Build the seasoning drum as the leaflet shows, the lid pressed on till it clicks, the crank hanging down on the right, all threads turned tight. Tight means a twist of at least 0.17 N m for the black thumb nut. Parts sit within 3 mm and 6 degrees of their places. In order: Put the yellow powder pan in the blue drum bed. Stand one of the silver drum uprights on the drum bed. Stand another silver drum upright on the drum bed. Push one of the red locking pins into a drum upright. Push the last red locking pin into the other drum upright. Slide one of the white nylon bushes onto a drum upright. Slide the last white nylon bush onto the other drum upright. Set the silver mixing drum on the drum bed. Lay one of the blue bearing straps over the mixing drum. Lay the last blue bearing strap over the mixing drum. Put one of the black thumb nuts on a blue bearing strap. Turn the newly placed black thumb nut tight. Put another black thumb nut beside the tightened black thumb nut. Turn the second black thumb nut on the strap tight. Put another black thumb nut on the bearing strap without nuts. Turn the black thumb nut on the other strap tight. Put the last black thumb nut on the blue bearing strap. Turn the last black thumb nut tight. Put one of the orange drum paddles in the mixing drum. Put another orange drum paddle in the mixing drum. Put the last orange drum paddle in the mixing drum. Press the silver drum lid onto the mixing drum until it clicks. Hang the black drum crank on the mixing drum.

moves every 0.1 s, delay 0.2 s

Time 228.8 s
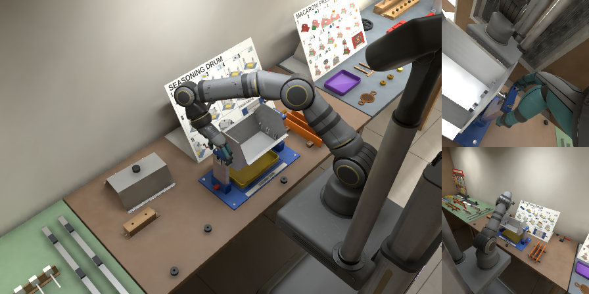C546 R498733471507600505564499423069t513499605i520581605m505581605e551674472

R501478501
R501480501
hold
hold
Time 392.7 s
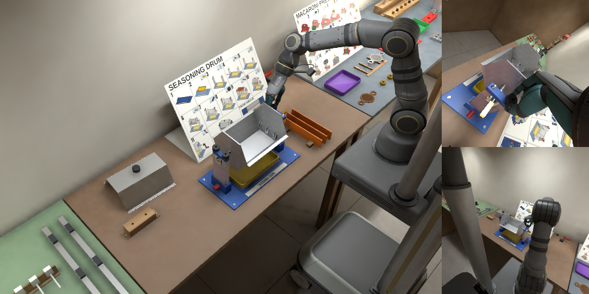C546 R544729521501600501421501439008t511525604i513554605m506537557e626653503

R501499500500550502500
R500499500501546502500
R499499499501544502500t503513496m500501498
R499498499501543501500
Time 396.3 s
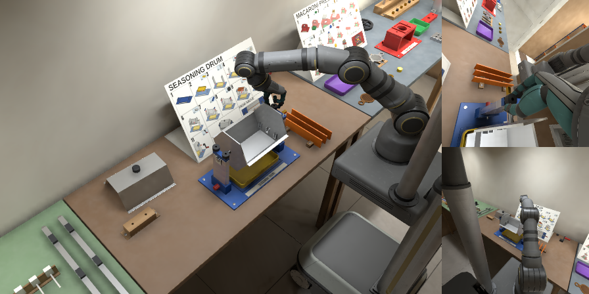C546 R545728521500600500599500511011t512524604i513556605m506538555e596674502

R501499500500441500500t500497500i500503500
R501499500500428501500t500497500
R501499501500422500500t500497500m500500501
R500499501501420500500i500501500m500499504
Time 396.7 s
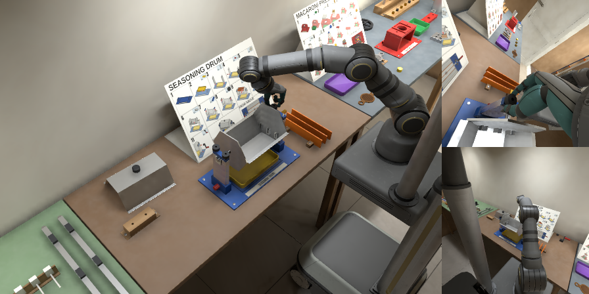C546 R545728521500600499589501546014t512521605i513559605m506538555e600669498

R500499501501419500500t501499500m500499506
R501499500501419501500
R501499500500420501500m500500503
R502499499500421501500m500500502
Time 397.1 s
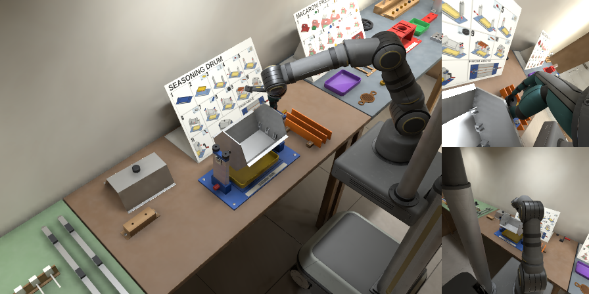C546 R544728521500600499527501596017t512519605i513560605m506537558e615658495

R502499499500423501500
R502499500500431501500
R501498501500442502500
R500498503500451502500
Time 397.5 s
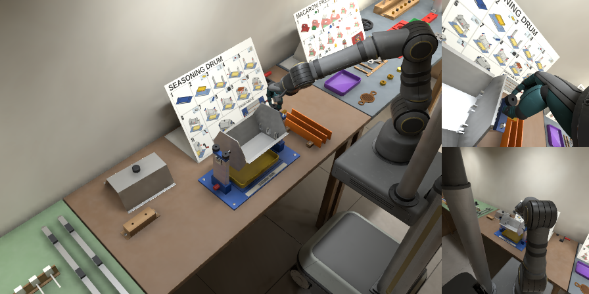C546 R545729520501600499445502584017t513519605i513560605m506537562e633651495

R499498503500455502500
R499498504500456501500
R499498503500456501500
R499498502500455502500
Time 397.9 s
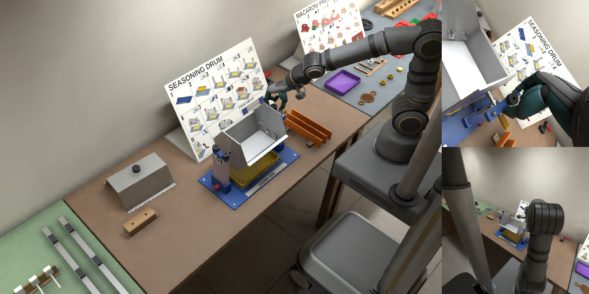C546 R545729520501600499408502539017t513519605i513561605m506537562e639650495

R499499501500448502500
R498498501499438502500
R498498501499428502500
R498498501499422502500
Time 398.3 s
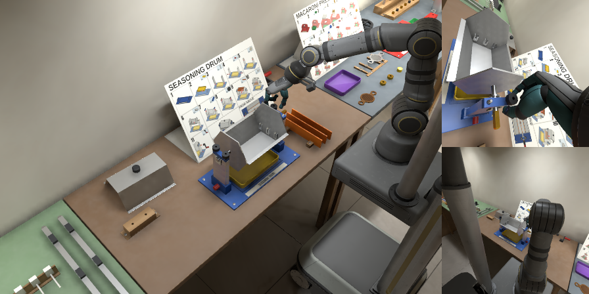C546 R545729521502600500400502493017t513519605i513561605m506537562e637650498

R499499501499420502500
R500500500499419501500
R501500500499419500500
R501500501499419500500
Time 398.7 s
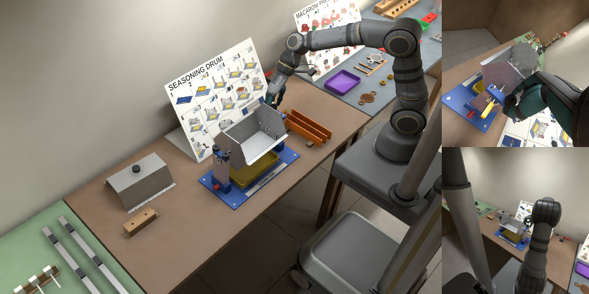C546 R545728521500600501433501426017t513519605i513560605m506537562e623655505

R501500502499419499500e449543514
R501500502499420499500
R501500501500427499500
R501500501500438499500
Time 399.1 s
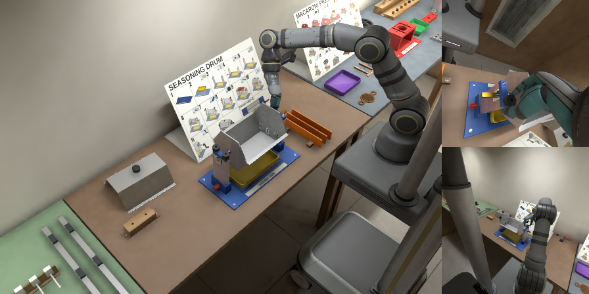C546 R544728521499600500513500401017t513519605i513560605m506537562e608666513

R501500501500456500500
hold
hold
R501500500501496500500
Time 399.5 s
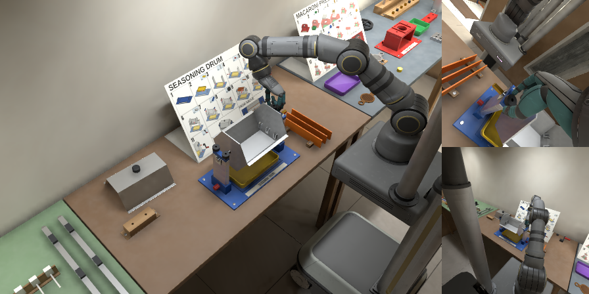C546 R545728521500600499574500433017t513519605i513560605m506537562e597676513

hold
hold
hold
R500499501500502500500t500502500i500498500
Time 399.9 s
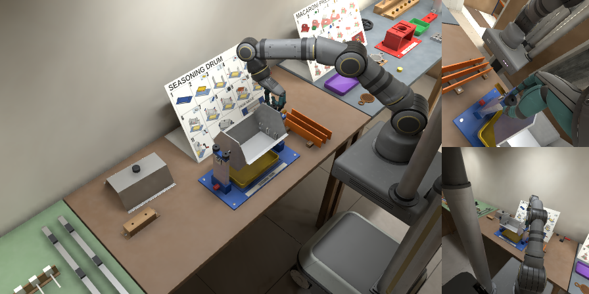C546 R545728521500600500580500440017t513519605i513560605m506537562e597676512

R500500501500506499500t500505500i500495500
R500500501500514499500t500505500i500495500
R501500501500525500500t500505500i500495500
R501500500500543500500t500499500i500495500
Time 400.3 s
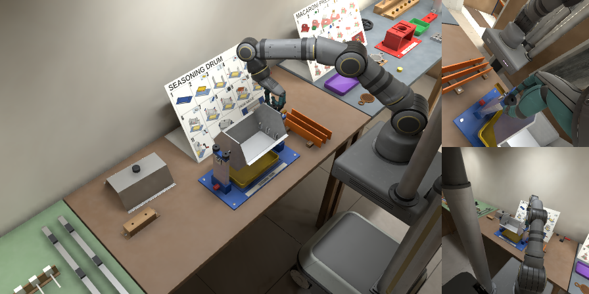C546 R545728521500600500579500439014t513521605i513559605m506537562e596676512

R501499500500559500500t500501499i500497499
R501499501500572500500t502507498i501493498m500500499
R500499501500578500500t502514496i501490496m500500497
R501499501500580500500t502515496i502488496
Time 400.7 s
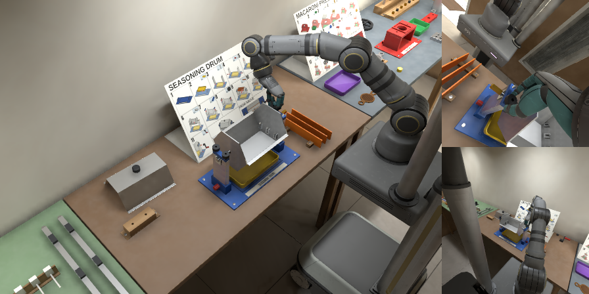C546 R545729520500600500553500415011t512522605i513554606m506537562e601672514

R501498501499581501500m500500497
R501498501500581501500m500500497
R501499502500581501500
R502499501500581500500m500500497
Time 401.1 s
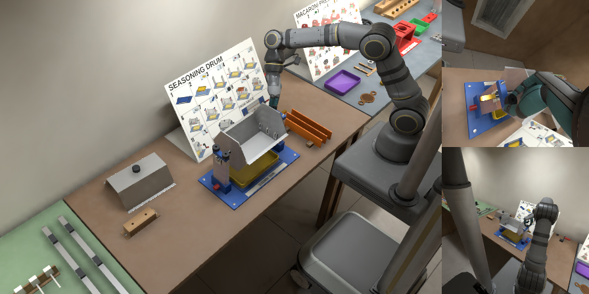C546 R544729520501600501474501404009t512523604i513554605m506537559e614660511

R502499501500579501500
R502499501500570501500
R501499501500560502500t504513496m500500498
R501499501500551502500
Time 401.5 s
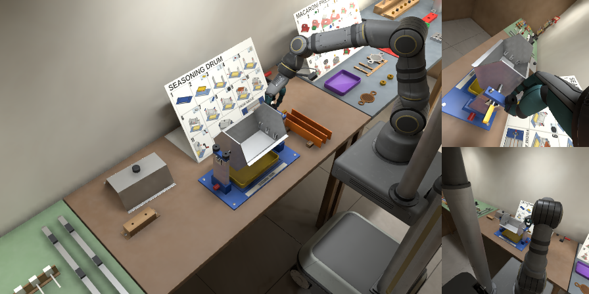C546 R545729521502600500410502457009t511524604i514554605m506537555e630652502

R500499500501546501500
R500499499501544501500t503512497i501487496m500501499
R499499499501543501500
R499499500501544501500
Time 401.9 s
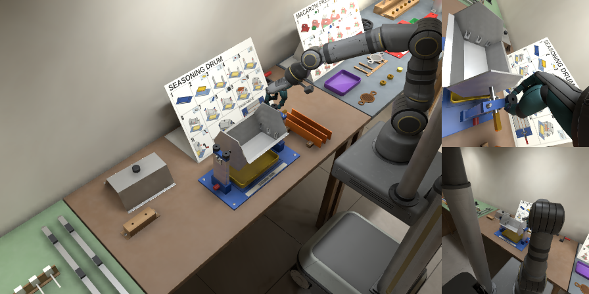C546 R545729521502600499401502516008t513525604i514555605m506537554e638650496

R499499501501550501500
R499499501502560500500
R499499502502570500500
R499499501503576500500
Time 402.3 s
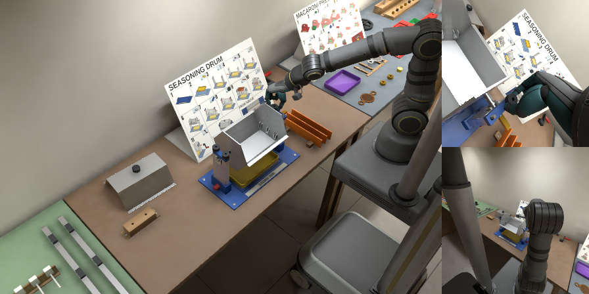C546 R545729520501600498419502559009t513525604i513555605m506538553e638650495

R499498502503579500500e442520499
R500499501503580500500
R500499500502581499500t500512496
R500499500502581499500
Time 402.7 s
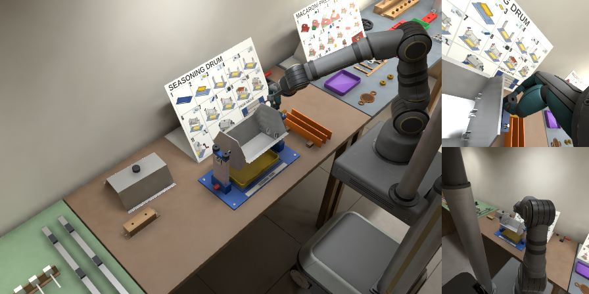C546 R545729521500600498481502598009t514525604i513554605m506538553e625653496

R500499500501581499500
R501499500501580499500
R501499500500573499500
R501499500500562498500
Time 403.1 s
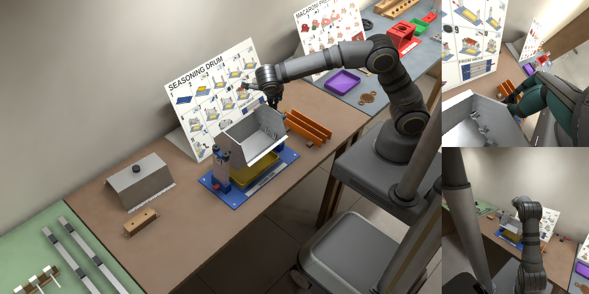C546 R544729521499600499562501578009t512524604i513554605m506538553e607663496

R501498500500544498500
hold
hold
R501499501500504500500
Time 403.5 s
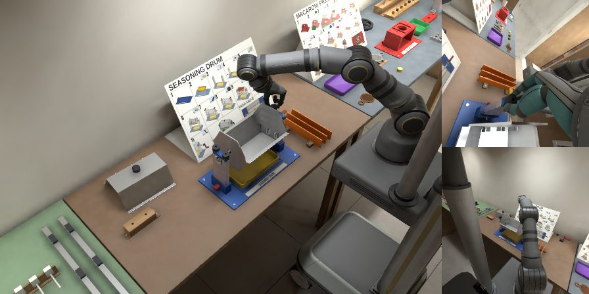C546 R544729521500600500598500520009t512524604i513554605m506538553e596673500

hold
hold
hold
R501498500500498500500t501509498i501490498
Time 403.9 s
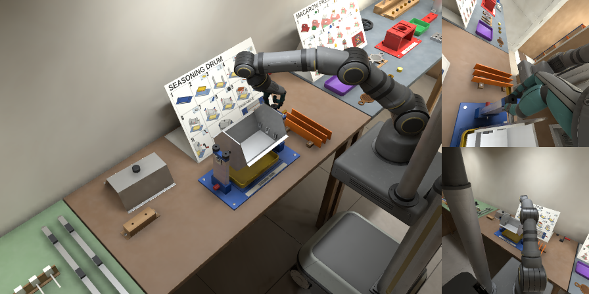C546 R544729521500600500600500510009t512524604i513554605m506538553e595675501

R501498500499494500500t500503499i500497499
R501498500499486500500t500499500i500501500
R501499501499475501500t500499500
R501499501500457501500t500498500i500502500
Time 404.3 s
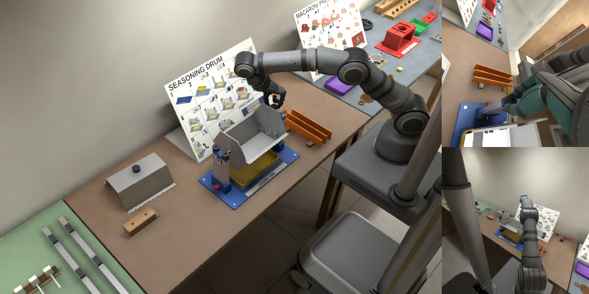C546 R544729521500600500599500511010t512524604i513555605m506538553e595675501

R501499501500441501500t500498500i500502500
R501499501501429500500t500497500i500503500
R501499500501423500500
R501499500501420500500m500500501
